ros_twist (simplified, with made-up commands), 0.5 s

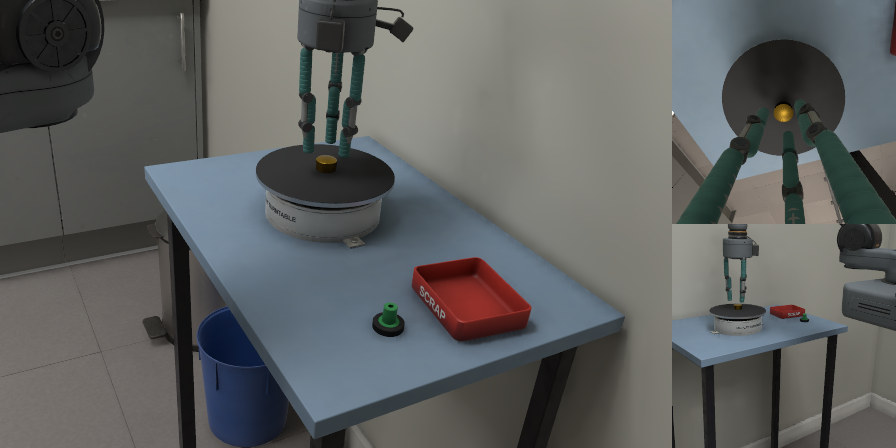R 600 199 117, 0 0 -100, 41 -91 0, 42. Camera 161 -579 477, 45 75 -48, 88 -48 7

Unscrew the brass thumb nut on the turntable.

twist: {linear: {x: 0.000, y: 0.001, z: -0.051}, angular: {x: 0.00, y: 0.00, z: 0.00}}
gripper: {position: 0.042}
